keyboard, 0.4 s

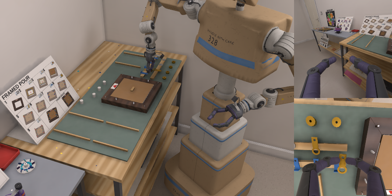R 28 1074 1684, 0 100 0, -35 0 -94, 12, tips 0 -15 130, 0 13 130. L 317 967 1083, -91 27 -33, -34 0 94, 34, tips 0 25 146, 0 -25 146. Base. Camera 1937, 0 61 79, 100 -1 0

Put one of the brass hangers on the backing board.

R> a91 r3 s27 x12 L> a1
